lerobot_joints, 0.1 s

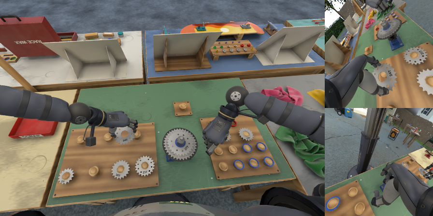R joints 42 59 -65 109 103 -88 -79, 307 -238 146, -22 -12 -97, -59 81 3, 31, tips 16 15 107, 16 79 107, 6 44 74, -10 40 66, -22 39 59. L joints 100 42 -145 112 -91 5 166, 420 139 123, 1 -2 -100, -28 96 -2, 75, tips 15 -1 125, 24 -89 126, 6 -92 125, -10 -43 56, -22 -42 51. Torso joints 847. Base. Head -5 55. Camera 122 -7 719, 57 -4 -82, -8 -100 0
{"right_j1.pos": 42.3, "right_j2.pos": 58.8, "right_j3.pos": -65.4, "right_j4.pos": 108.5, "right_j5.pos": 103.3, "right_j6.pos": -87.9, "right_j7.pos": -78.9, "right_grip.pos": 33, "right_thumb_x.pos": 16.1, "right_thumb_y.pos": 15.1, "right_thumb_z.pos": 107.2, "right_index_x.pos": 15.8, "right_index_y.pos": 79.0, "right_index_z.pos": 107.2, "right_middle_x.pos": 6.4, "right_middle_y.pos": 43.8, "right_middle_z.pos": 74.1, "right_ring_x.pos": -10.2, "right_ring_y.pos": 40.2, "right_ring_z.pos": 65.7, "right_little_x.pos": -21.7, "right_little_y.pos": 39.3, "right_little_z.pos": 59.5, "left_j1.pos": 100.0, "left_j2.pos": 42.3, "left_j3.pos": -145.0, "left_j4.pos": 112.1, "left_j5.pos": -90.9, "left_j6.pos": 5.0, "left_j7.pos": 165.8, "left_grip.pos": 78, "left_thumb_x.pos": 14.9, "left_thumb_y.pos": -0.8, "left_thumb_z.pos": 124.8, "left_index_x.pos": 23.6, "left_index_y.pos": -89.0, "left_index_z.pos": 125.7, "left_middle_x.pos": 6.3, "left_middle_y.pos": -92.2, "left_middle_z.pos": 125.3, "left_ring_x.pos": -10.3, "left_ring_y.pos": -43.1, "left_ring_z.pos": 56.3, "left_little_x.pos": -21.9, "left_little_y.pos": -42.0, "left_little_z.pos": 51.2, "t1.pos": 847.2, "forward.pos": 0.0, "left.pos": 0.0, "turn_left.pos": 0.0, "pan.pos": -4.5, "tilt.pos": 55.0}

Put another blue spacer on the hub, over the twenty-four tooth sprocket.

{"right_j1.pos": 40.2, "right_j2.pos": 61.2, "right_j3.pos": -65.3, "right_j4.pos": 107.8, "right_j5.pos": 103.0, "right_j6.pos": -86.4, "right_j7.pos": -81.8, "right_grip.pos": 32, "right_thumb_x.pos": 16.1, "right_thumb_y.pos": 15.0, "right_thumb_z.pos": 107.1, "right_index_x.pos": 15.6, "right_index_y.pos": 79.0, "right_index_z.pos": 107.1, "right_middle_x.pos": 6.5, "right_middle_y.pos": 43.8, "right_middle_z.pos": 74.2, "right_ring_x.pos": -10.3, "right_ring_y.pos": 40.1, "right_ring_z.pos": 65.7, "right_little_x.pos": -21.0, "right_little_y.pos": 39.3, "right_little_z.pos": 58.8, "left_j1.pos": 89.1, "left_j2.pos": 48.6, "left_j3.pos": -127.9, "left_j4.pos": 114.1, "left_j5.pos": -103.3, "left_j6.pos": 17.7, "left_j7.pos": 172.5, "left_grip.pos": 63, "left_thumb_x.pos": 15.8, "left_thumb_y.pos": -16.2, "left_thumb_z.pos": 125.2, "left_index_x.pos": 22.7, "left_index_y.pos": -81.2, "left_index_z.pos": 125.8, "left_middle_x.pos": 6.4, "left_middle_y.pos": -83.5, "left_middle_z.pos": 124.5, "left_ring_x.pos": -10.7, "left_ring_y.pos": -42.6, "left_ring_z.pos": 56.9, "left_little_x.pos": -21.5, "left_little_y.pos": -42.0, "left_little_z.pos": 51.2, "t1.pos": 848.6, "forward.pos": 0.0, "left.pos": 0.0, "turn_left.pos": 0.0, "pan.pos": -4.5, "tilt.pos": 55.0}
